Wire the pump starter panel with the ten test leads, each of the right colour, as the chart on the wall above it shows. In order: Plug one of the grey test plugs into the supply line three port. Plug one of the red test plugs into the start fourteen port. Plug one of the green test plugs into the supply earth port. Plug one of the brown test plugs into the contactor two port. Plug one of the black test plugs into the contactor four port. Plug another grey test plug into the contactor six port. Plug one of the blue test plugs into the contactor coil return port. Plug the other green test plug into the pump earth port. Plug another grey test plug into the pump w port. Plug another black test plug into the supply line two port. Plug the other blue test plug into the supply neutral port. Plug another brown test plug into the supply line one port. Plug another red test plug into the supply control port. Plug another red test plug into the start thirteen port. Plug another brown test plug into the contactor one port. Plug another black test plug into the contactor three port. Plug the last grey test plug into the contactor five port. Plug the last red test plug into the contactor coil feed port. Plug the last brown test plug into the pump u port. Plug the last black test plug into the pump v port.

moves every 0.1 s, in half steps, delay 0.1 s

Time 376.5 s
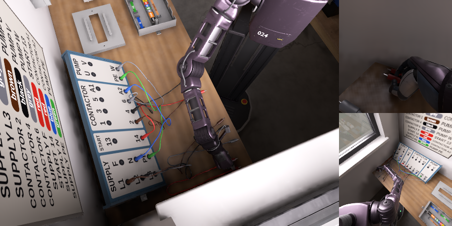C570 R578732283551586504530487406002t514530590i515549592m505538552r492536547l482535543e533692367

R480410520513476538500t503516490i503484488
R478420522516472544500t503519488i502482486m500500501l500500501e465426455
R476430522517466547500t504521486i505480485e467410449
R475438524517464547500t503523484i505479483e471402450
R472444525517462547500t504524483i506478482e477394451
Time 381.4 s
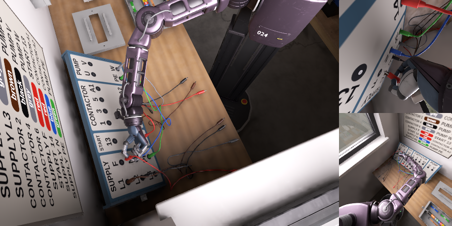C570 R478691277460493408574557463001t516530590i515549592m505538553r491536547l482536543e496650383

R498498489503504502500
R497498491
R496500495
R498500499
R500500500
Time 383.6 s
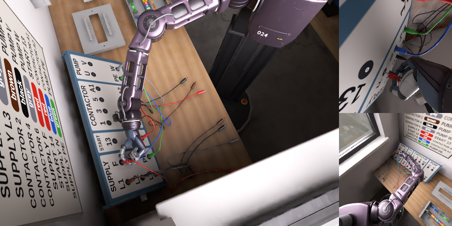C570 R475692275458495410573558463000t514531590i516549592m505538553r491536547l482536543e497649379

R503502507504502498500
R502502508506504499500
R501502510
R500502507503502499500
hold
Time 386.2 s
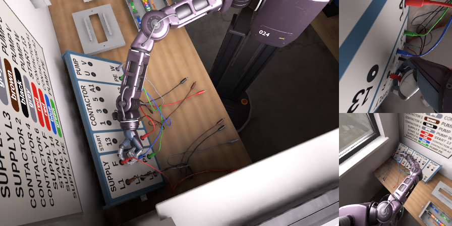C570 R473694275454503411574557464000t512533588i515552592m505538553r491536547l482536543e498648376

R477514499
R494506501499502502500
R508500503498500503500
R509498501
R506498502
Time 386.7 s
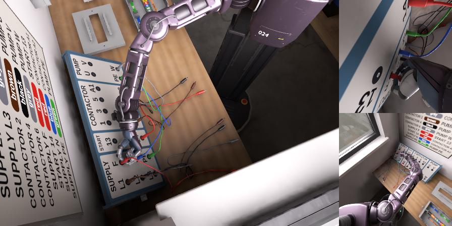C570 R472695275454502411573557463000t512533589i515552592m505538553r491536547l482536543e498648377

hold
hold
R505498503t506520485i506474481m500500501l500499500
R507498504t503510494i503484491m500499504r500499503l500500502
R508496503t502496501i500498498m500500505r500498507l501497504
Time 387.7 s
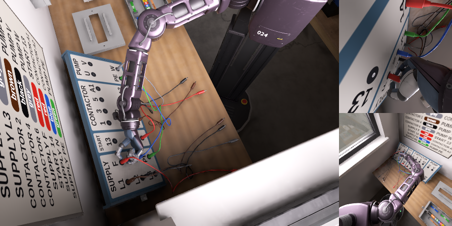C570 R473695276454501411573558463012t515522591i515556591m505536561r491534554l482533549e497648378

R541478529i500499500m500500501r500500501
R564468537
R586474537502502494500
R596490532502506487500
R591506522506514473500
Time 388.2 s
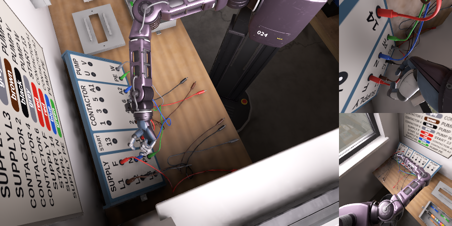C570 R489690284452504412574555462011t514523590i515556591m505537562r491534555l482533550e493649392

R579514514510522459500
R569516505512526453500
R565520500513528451500
R563520496514528449500
R561520495514526449500
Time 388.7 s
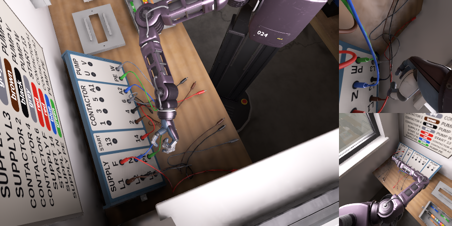C570 R506695286442534426581529449011t514523590i515556591m505537562r491534555l482533550e496659391

R559520494513526451500
R559520494513526451500
R560518492516526451500
R560516489515526452500
R558518488513528451500
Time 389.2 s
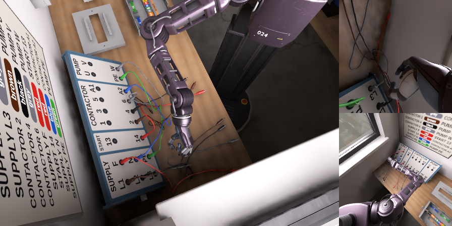C570 R519701285447564444576505435011t514523590i515556591m505537562r491534555l482533550e499664386

R560518489513528451500
R560516489513528451500
R561516488514528449500
R561516488514526449500
R562516486513526451500
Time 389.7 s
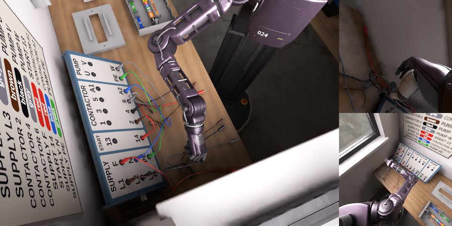C570 R534706282469588464555485418011t514523590i515556591m505537562r491534555l482533550e506672378

R562516486515526452500
R562516486515528452500
R564516487513528451500
R565516488513528451500
R567514486513526451500
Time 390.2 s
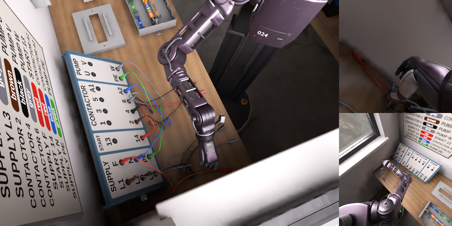C570 R552712279507598480523479405011t514523590i515556591m505537562r491534555l482533550e517681370

R567518486515528452500
R567520486515528452500
R564524487512526453500
R555532489510524459500
R547538490508520467500
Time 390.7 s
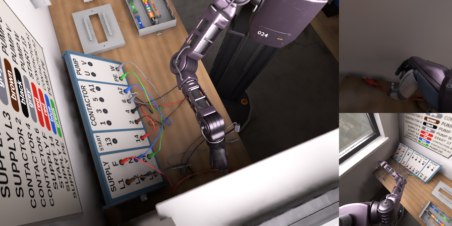C570 R569717276542590486493488401011t514523590i515556591m505537562r491534555l482533550e529690368

R529526495506512480500
hold
hold
hold
hold
R527526496499502502500
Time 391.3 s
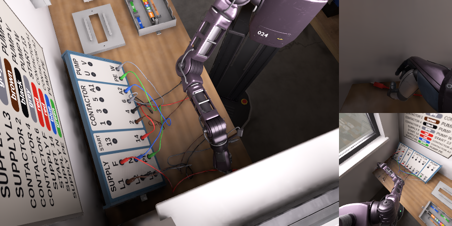C570 R572721275549586486487492401011t514523590i515556591m505537562r491534555l482533550e532692368

R549550494499504502500
R555564493500504500500
R542558494
R527550496
R513538499
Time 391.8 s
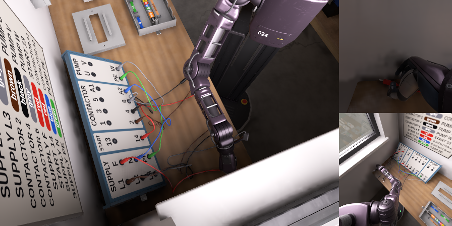C570 R581731274549586485485492402011t514523590i515556591m505537562r491534555l482533550e541696367

R506520499
R503508499
hold
Rt500504500i500495500
hold
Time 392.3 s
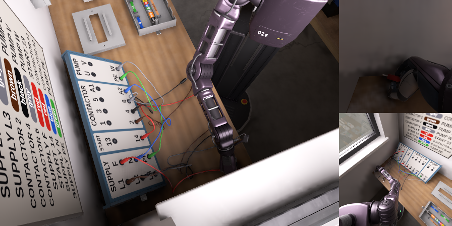C570 R583737273548586485484491402010t514523590i515555591m505536562r491534555l482533550e544697367

Rt500504500
Ri501495500
Rt500502500i501495500
Rt500502500i501495500
Rt500503498i500496497
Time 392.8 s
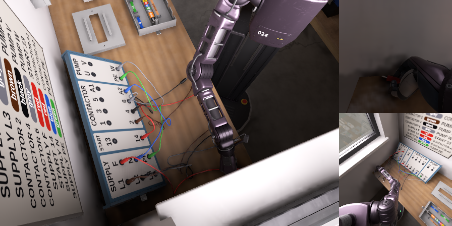C570 R583737273548586485484491402003t514527590i516549592m505536562r491534555l482533550e544697367

Rt502513493i503488491m500500498r500500498l500500498
Rt503521486i505481484m500500497l501500498
Rt503524484i505479483r500500498
Rt502522486i505481486m500500497r500500498l501501498
Rt501518489i503485490r500500498
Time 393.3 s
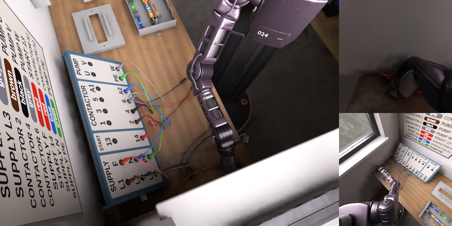C570 R583737273548586485484491402002t516527591i516547591m505537560r491534553l482533548e544697367

Rt500513492i502489494m500500497r500500498l500500498
Rr500500498l500500498
Rm500500497r500500498
hold
Rt500512493m500500498r500501498l500500498
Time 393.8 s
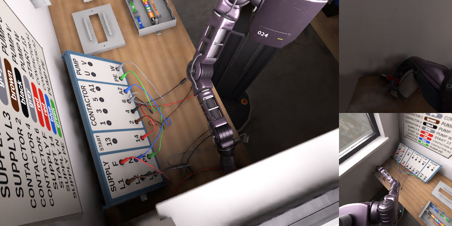C570 R583737273548586485484491402002t516528590i517548592m505537556r492534550l482534545e544697367

hold
R502492501t500512494i501488492m500501498r500501498l500501499
R497468505
R491442511498502496500
R478426522496514481500
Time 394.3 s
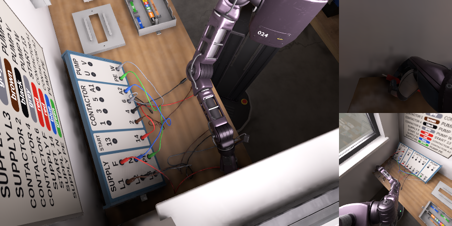C570 R582733274548586485484491402003t515527590i515548592m505538553r492535548l482535543e541697368

R469426532494524465500
R460434538492530454500t501515492i503486491r500501499l500501499
R457444539491532451500t502518490i504483489
R456450538491532448500t502520488i504481487
R457456539489530447500t502522486i505480484
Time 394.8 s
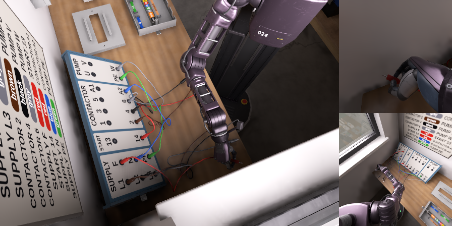C570 R574717280566569469463494407003t515527591i515548592m505538553r492536547l481535543e537701380

R455460540489526445500t503524483i506478481
R455464540489524445500t503525482i506477480
R454468537490524446500
R455470535490522446500t503525481
R455470532490520443500
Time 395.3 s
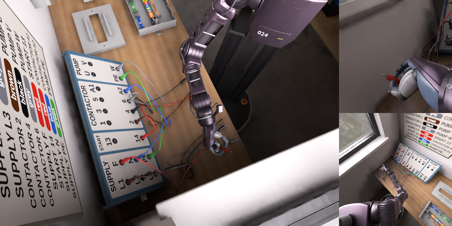C570 R562705290580526446442511419002t515528591i515548593m505538553r492536547l481536542e538707399

R455472532488518442500t502523483i505479482
R455474532489516440500t501519487i504482486m500501499e488496547
R453474531491514441500t500514491i503486490r500501499
R452474528491510441500t500512493i502488492
R455476528494508441500t500512492
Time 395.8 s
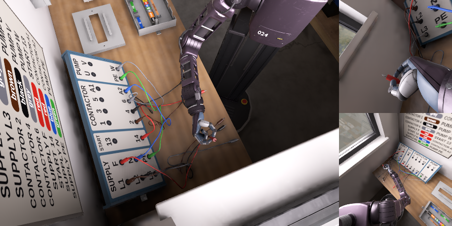C570 R551697297574485435441532426003t515528591i516548593m505538552r492536546l481536542e536706409

R455478525495506439500e496496528
R455476525495506439500
R453474524496504440500t500512494m500499501r500499501
R452474521499502440500t501514492i501485489
R452476518500498438500t501513493i501486490
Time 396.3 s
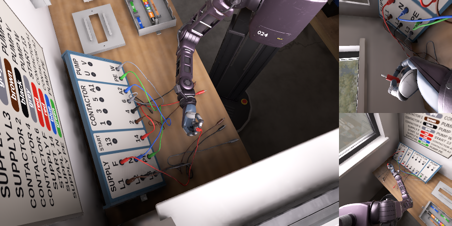C570 R537690304553449432460555427003t515528590i517548593m505538552r492537546l481536542e535705416

R450476517505498438500t501512494i501487491
R451476516508496441500t501514492i502485489
R450476515511496440500t501513493i502486490
R449478512513496441500t501512494i502487491
R450480510517496442500
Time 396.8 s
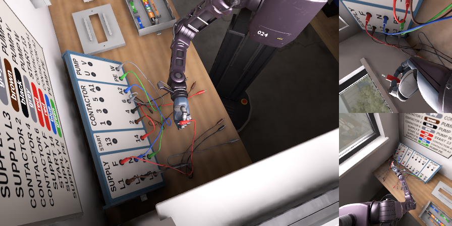C570 R522683308518432429499572431003t515528590i516548593m505538553r492536547l481536542e525699422

R450480507521494442500
R449482505525494444500
R447482501528496447500t501513493i502486490
R446484498533498447500t502516491i503484488
R447486494534498448500t502518489i503482486
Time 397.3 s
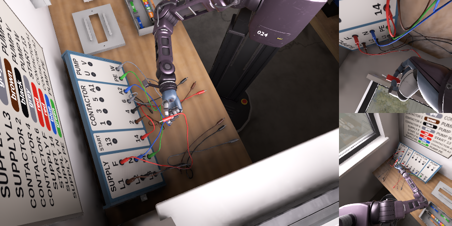C570 R507679309490446417538575446003t515528590i516548593m505538553r492536547l481536542e504676424

R447490489536500452500t503521487i504480483
R449494486534502460500t503523485i505478481
R452496485532504466500t504525483i506477479
R453500484530504469500i506476480
R450506481529506471500
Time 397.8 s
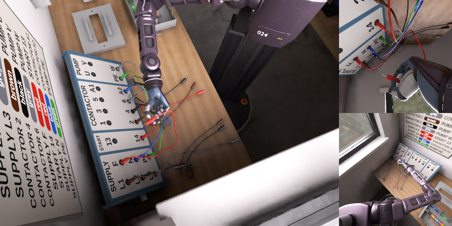C570 R495678306476475406563570465003t515528591i515548593m505538553r492536547l481536542e494655419

R449512479528506473500t504526481
R444520475524504478500t503524483i505477482e494486455
R434534469516502487500t503522485i505479484e499512447
R431544464t502518489i504483488m500501499r499501499e505532441
R442546469t502518490
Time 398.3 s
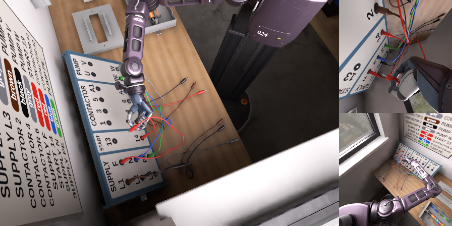C570 R480683301469500405575561476002t515528592i516547593m505538553r492536547l481536542e491649409

R460536481t502520488i504481486
R481520492t503521487
Rt502516491i504484490
Ri503485490
Rm500499501
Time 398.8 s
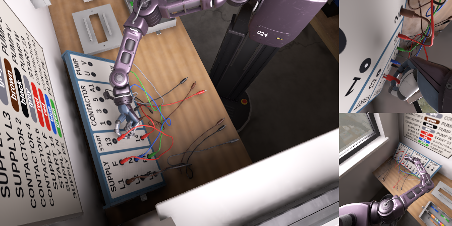C570 R471691296469501405575561476003t515528592i515547593m505539552r491537546l481536542e493655401

hold
hold
hold
hold
hold
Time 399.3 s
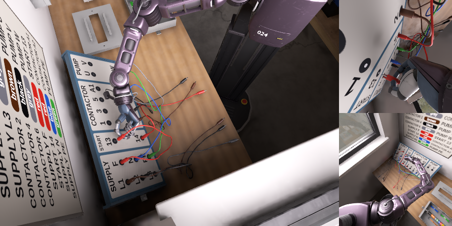C570 R471691296469501405575561476002t515528592i515547593m505538553r491537546l481536542e493655401

hold
R500500500
R497504501502502501500
R496506499
R497504498502502501500
R498502499
R498502499
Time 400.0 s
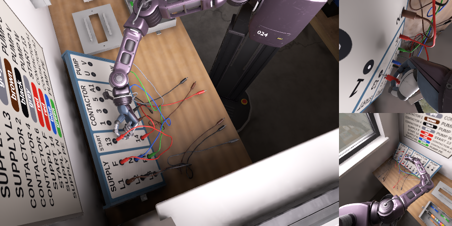C570 R470692296468501405575562476002t515528592i515547593m505538553r491537546l481536542e493655400

R500502500
R501502498
R498502499
R498502499
R498502499
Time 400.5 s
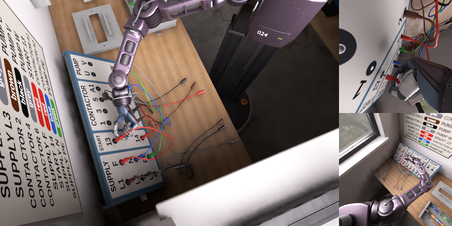C570 R469693295468501405575562476002t515528592i515547593m505538553r491537546l481536542e493656400

R498502499
R498502499
Rt502518490i504483488r500499501
Rt502520487i504481485
Rt503523485i505479483
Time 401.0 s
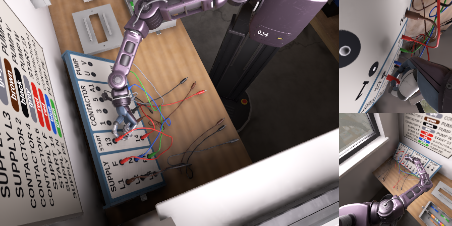C570 R469693295468501405575562476002t514528592i515547593m505538553r491536547l481536542e494657399

Rt504525483i506477481
Rt504527481i506475478
R498502499t505529478i507474475
R497504498504504498500t505529476i507473473
R495506497507506497500t505529476
R491504496509508497500
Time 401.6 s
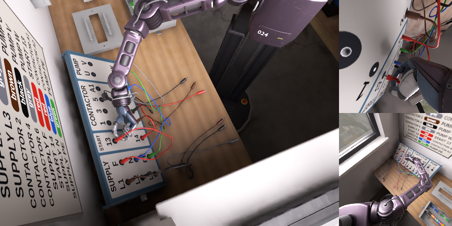C570 R468694295467502406575562475002t514528592i515548594m505538553r491536547l481536542e494656399

R487506498508506498500
R482508495506504499500
R480510494503504499500
R478512493503504499500
R477512495504504501500
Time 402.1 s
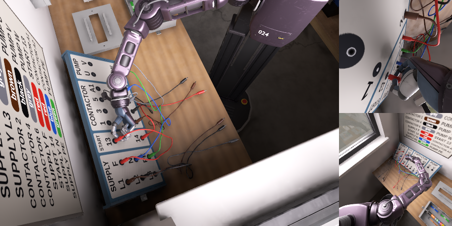C570 R467695295464508407575561476000t513532590i515551594m505538553r491536547l481536542e494655397

R476512493t506525480i508468472
R478510493
R481510497502502501500
R486510496
R499506497499500502500
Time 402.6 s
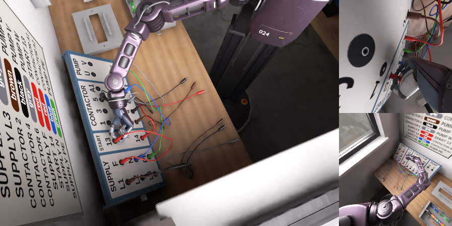C570 R465695295463509408575561476000t513534589i514554593m505538553r491536547l481536542e494656394

R513500499498498503500
R514500500498498503500
hold
hold
hold
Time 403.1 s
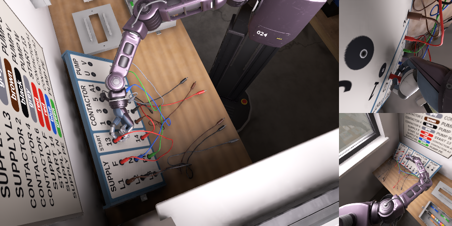C570 R465695295463508407575562475000t514533590i515553593m505538553r491536547l481536542e493655397

R504498501500500500500
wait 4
R504498501
hold
hold
hold
Rt505523480i507469475
Rt503515489i505476484m500500503r500500501l500500501
Rt501501497i501492495m500500505r500499503l500499503
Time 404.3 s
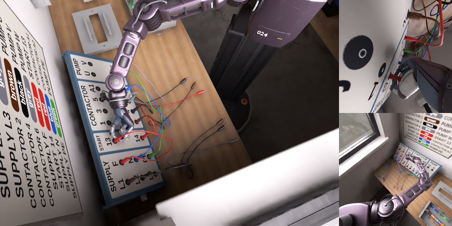C570 R465695295463508407575562475000t514533590i515553593m505538553r491536547l481536542e494655397

Rt501491501i500503498m500498507r500498507l501498505
Rt500491501i499505499m500499507
Rt500491501i499506499m500499503l500499503
Rt500496500i500503500m500501502r500500502l500499503
R502498501t500500499i500501500r500500502l500499504
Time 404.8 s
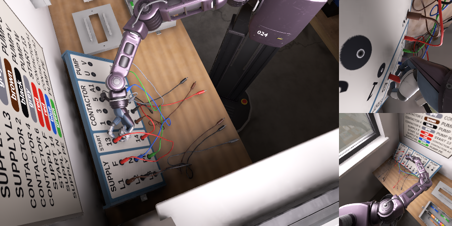C570 R465695295463508407575562476011t514522591i514556591m505536561r491534554l482533548e494655397

R503498499i500499501l501500503
R507498500t500501500m500500501l501500501
R510498499i500499500
R509498501l500500499
R508496503
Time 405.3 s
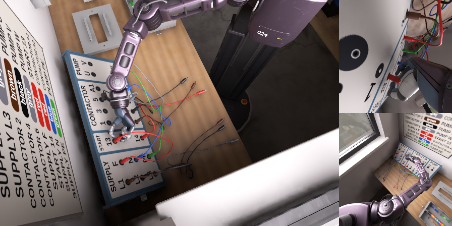C570 R466695295463508407575562476010t514523591i514556592m505537562r491534556l482533551e494655397

R511494509
R517490521
R527482535
R537474549
R543474562
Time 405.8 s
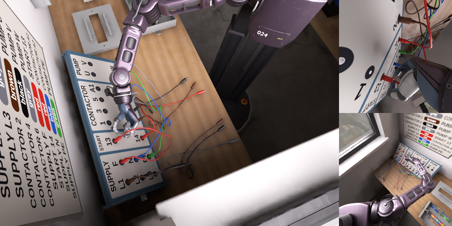C570 R470693299463508407575562475010t514523591i514555592m505536562r491534556l482533550e492653402

R544476572
R544476575
R550478569
R566488556
R574498537499498502500
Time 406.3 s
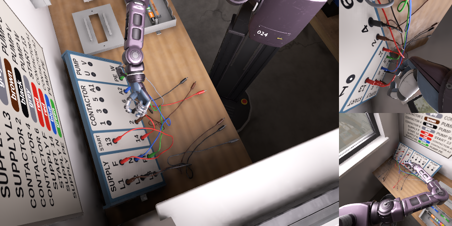C570 R481687317463508408575562475010t514523591i514555592m505536562r491534556l482533550e492642421

R562508519499496504500
R541514508499496509500
R529518503499494512500
R528518502499494512500
R528518502499494512500
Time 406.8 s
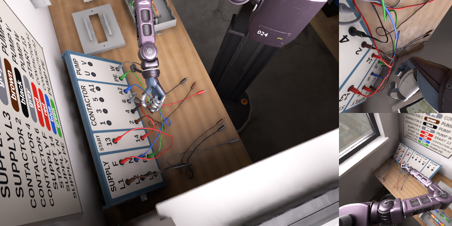C570 R493690321465505406571566477010t514523591i514555592m505536562r491534556l482533550e493639426

R532520502498492518500
R538530504495484533500
R544536505495476547500
R546538504496472553500e503532495
R542536501497470555500e503532492
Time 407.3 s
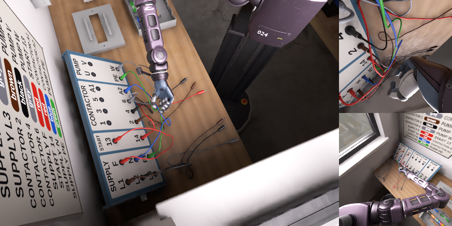C570 R503698323480494402550585485010t514523591i514555592m505536563r491534556l482533550e493644424

R541536503498466554500
R539530499496462553500
R536530500499462549500
R536528500498460547500
R534524499498456547500e495496475
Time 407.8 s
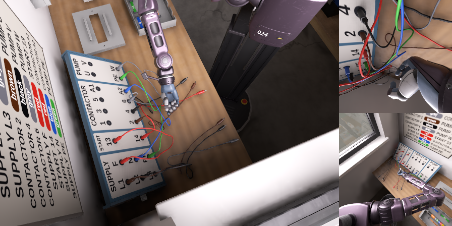C570 R512706323511490401516598492010t514523591i514555592m505536563r491534556l482533550e493649422

R534522499497454544500e494492470
R533520498499454542500
R533522498498452539500
R531518497496450538500
R534518496496448536500
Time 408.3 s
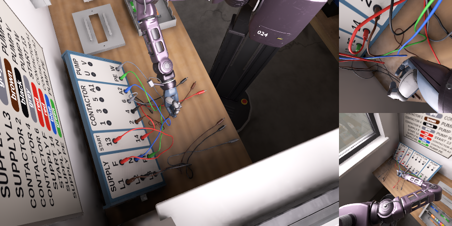C570 R522712323552499414483598489010t514523591i514555592m505536563r491534556l482533550e492648415

R534516496494448534500
R535514494493446532500
R535512494490446529500e502512472
R533510493490444527500
R533508493486446524500
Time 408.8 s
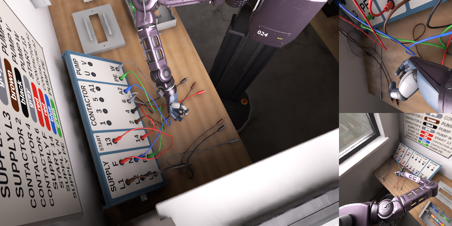C570 R531716323583513446466589470010t514523591i514555592m505536563r491534556l482533550e492650408

R533508493485444523500
R533506493481444521500
R533504493480446520500
R535504494475446520500
R535502494473446518500
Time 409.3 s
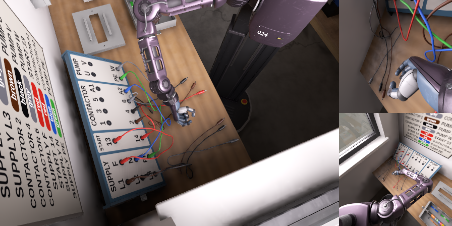C570 R539718323596526486471576442010t514523591i514555592m505536563r491534556l482533550e493654400

R535500494472448517500
R532498495469450518500e508512469
R532498495465450517500e508508474
R532496495463452516500
R533496498463454516500
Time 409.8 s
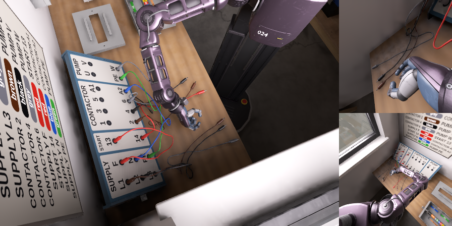C570 R547719322588543522496551414010t514523591i514555592m505536563r491534556l482533550e496659392

R532496499459456518500
R532494499457458517500
R530494498456460519500
R531494501455462518500
R529494503452464518500
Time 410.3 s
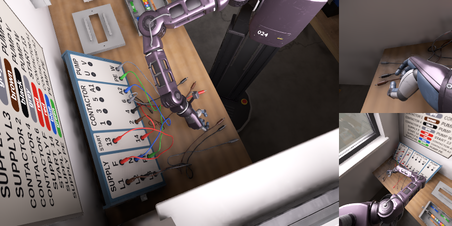C570 R553718322571564531522522405010t514523591i514555592m505536563r491534556l482533550e497661389

R527496503451466520500
R525500502451470520500e499502504
R524510504456474519500
R519516503467480514500
R513510502481490507500
